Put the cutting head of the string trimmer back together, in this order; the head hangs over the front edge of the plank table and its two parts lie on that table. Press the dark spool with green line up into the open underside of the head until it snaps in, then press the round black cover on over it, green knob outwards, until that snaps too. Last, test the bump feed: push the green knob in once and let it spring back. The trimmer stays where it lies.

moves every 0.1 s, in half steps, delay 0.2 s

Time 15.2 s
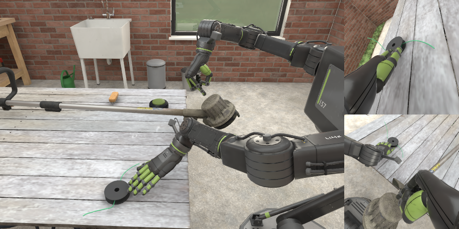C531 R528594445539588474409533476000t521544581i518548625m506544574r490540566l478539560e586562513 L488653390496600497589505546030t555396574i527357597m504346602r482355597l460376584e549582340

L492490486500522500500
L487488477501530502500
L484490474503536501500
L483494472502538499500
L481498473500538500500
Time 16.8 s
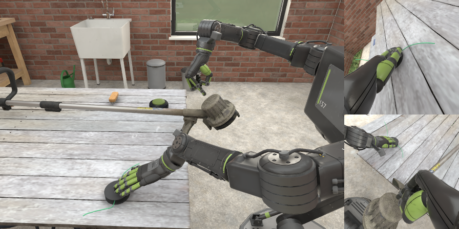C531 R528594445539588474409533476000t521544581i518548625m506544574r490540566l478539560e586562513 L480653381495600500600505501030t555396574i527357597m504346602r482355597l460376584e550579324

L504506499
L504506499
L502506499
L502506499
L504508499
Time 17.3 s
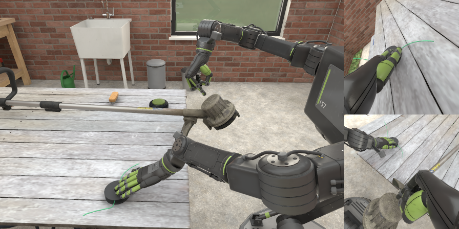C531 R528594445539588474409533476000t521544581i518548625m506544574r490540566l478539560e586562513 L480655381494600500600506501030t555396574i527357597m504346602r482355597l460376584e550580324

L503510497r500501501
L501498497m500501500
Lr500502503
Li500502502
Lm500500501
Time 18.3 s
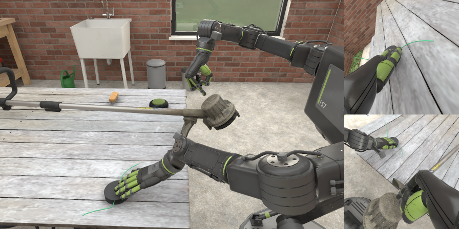C531 R528594445539588474409533476000t521544581i518548625m506544574r490540566l478539560e586562513 L480655381494600500600506501030t555396574i527356596m504347602r483355597l460376584e550580324

L529502508499484498500
L534502511501480497500
L536502510501478497500
L533502509501480497500i500501502
L528502506499484498500m500499499r500502503
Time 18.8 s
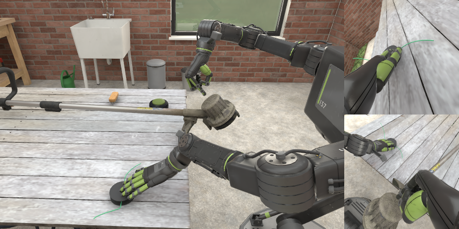C531 R528594445539588474409533476000t521544581i518548625m506544574r490540566l478539560e586562513 L486655383494600499599506514030t555396574i527356596m504347602r483355597l460376584e550581326

L521498505499488498500
L511480502i500502502m500501500r500503503
L499460498501502497500i500503503m500501500
L467446487501516497500i500500499r499500500
L438442477500530496500r500498498
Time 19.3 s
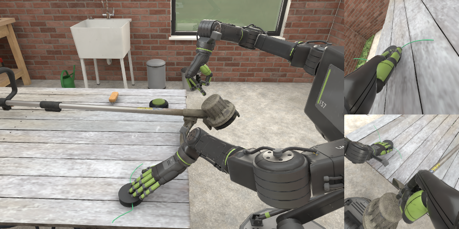C531 R528594445539588474409533476000t521544581i518548625m506544574r490540566l478539560e586562513 L490653385494600498597506524029t555396574i527358598m504347602r483357600l460376584e549579327

L420436471500536496500i500498498
L421436472500538496500m500500501
L425438473500538496500
L436446477501534497500
L465468488502520499500
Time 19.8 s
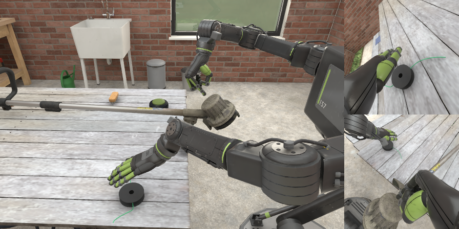C531 R528594445539588474409533476000t521544581i518548625m506544574r490540566l478539560e586562513 L473638379499600499600501496030t555396574i527356597m504346601r483355598l460376584e549571324

L490488495501508502500
hold
hold
hold
hold
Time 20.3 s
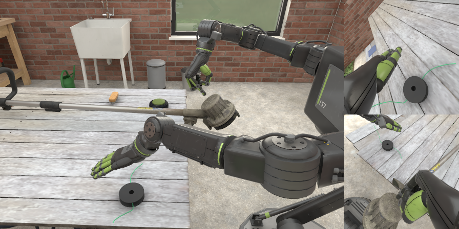C531 R528594445539588474409533476000t521544581i518548625m506544574r490540566l478539560e586562513 L466632377499600500598501483030t555396574i527356597m504347602r483355598l460376584e549571325

L504500499
hold
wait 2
Lt505502501i499502502
Lt520521513i498511511m500508507r500502503
Lt520550532i496522520m500519515r502511511l502504505
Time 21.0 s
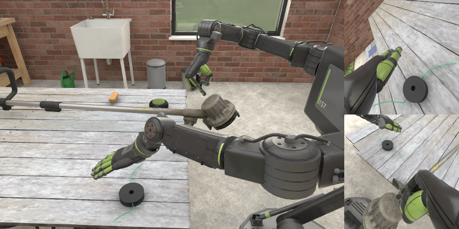C531 R528594445539588474409533476000t521544581i518548625m506544574r490540566l478539560e586562513 L466633377499600500599501483030t559398575i526358598m504347603r483355598l460376584e549571325

Lt496577545i495530522m500534520r503520516l506511512
Lt452589537i497521514m500532514r504527517l510516516
Lt443568518i498517508m500522508r503520511l508512511
Lt462538502m500513502r502515507l505506505
Lt486516497m500507501r501510503l502504503
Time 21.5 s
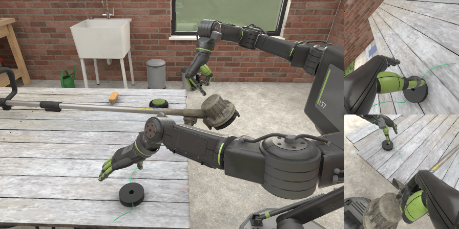C531 R528594445539588474409533476000t521544581i518548625m506544574r490540566l478539560e586562513 L466633377499600500599501483093t534497626i521391623m504386625r487383618l469391599e549571325

Lt492506498l502503502
L503514497500502500500
L505540496500504500500l501501501
L506560498501506497500
L506564498501506497500t500496501i500499500m500502500r500502500l500501501
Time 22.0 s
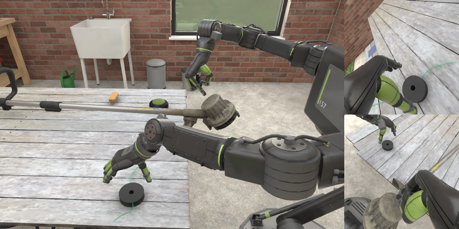C531 R528594445539588474409533476000t521544581i518548625m506544574r490540566l478539560e586562513 L466637377499600500598501481096t515512623i521398625m504393626r488393621l472395602e549573325

L504556499t500492502m500501500r500505500l500504502
L503544497t500486503i500503501m500503500
L502526499t500496501i501500500m500501500l500502501
Lt500492502i500504501m500503500
L502498499t500506499i500499500m500503500
